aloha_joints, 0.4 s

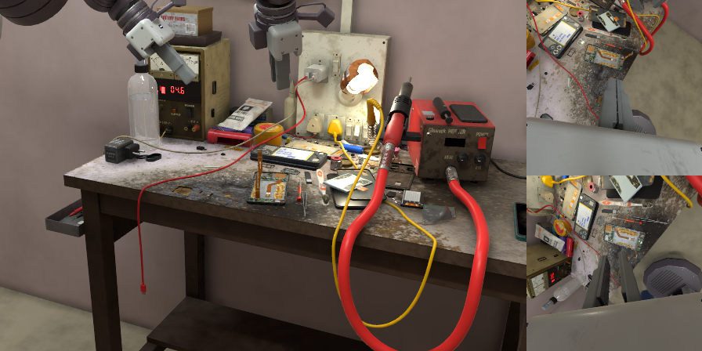R joints -35 134 17 116 -34 3 16, 531 -350 223, 40 7 -92, -69 -64 -35, 16. L joints 114 1 -125 101 -15 -4 -58, 507 -190 214, 21 -64 -74, -95 -32 1, 0. Torso joints 691. Camera -458 -720 462, 86 35 -36, 38 -92 2
[1.995, 0.016, -2.178, 1.765, -0.259, -0.066, -1.005, 0.00, -0.609, 2.333, 0.292, 2.024, -0.596, 0.054, 0.279, 0.16, 0.691]

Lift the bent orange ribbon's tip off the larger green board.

[1.899, -0.045, -2.169, 1.492, -0.173, 0.034, -1.098, 0.00, -0.747, 2.401, 0.407, 1.844, -0.562, 0.089, -0.395, 0.16, 0.691]
